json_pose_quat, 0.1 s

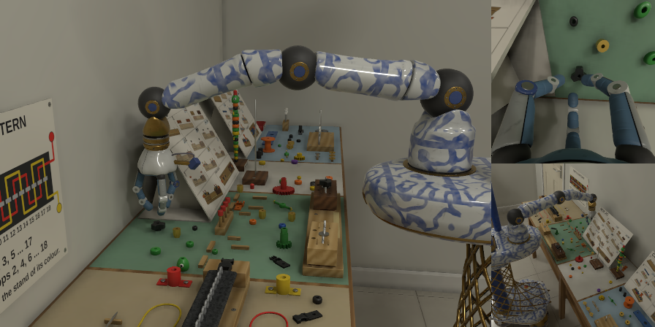R 711 87 60, 4 -7 -100, 50 86 -4, 30, tips 0 -23 147, 20 12 147, -20 11 147. Base. Camera 316 1234 503, 15 -95 -27, -99 -16 -1
{"arm": {"position": [0.711, 0.087, 0.060], "rotation": [0.029, 0.259, 0.965, -0.029], "gripper": 0.030, "thumb": [0.000, -0.023, 0.147], "index": [0.020, 0.012, 0.147], "middle": [-0.020, 0.011, 0.147]}, "base": [0.000, 0.000, 0.000]}

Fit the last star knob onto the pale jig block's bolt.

{"arm": {"position": [0.711, 0.089, 0.054], "rotation": [0.031, 0.257, 0.966, -0.020]}}
